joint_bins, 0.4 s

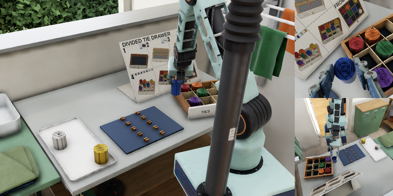R joints -24 28 -28 125 10 -9 13, 593 -61 154, 62 -21 -75, -33 -94 -1, 45. Torso joints 386. Base. Camera -555 484 816, 81 -29 -51, -33 -94 1

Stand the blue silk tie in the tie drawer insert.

146 142 112 110 140 142 136 79 128 128 128 128
